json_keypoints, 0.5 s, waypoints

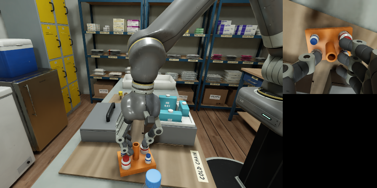R 612 138 97, 6 1 -100, 99 14 6, 29, tips 0 -28 176, 30 25 178, 0 25 178, -30 25 178. Base. Camera 620 499 418, -4 -92 -39, -100 4 2
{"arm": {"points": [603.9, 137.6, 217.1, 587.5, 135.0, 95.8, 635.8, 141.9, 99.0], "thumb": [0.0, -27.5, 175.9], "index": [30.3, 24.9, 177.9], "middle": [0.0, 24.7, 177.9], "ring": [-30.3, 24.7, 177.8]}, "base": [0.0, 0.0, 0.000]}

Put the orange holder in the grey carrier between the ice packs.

{"arm": {"points": [604.1, 137.6, 208.6, 592.3, 135.7, 87.5, 632.1, 141.3, 90.3], "thumb": [0.0, -18.2, 175.8], "index": [30.3, 15.5, 177.9], "middle": [0.0, 25.0, 177.9], "ring": [-30.3, 17.1, 177.8]}}
